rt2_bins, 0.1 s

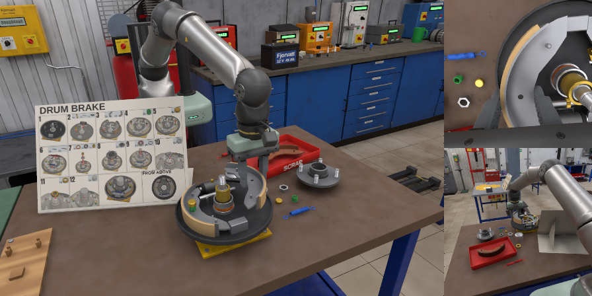R 710 99 107, 0 0 -100, 0 -100 0, 41. Camera 1232 -169 487, -84 31 -44, 37 93 -6

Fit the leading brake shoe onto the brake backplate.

0 128 128 126 128 126 130 254
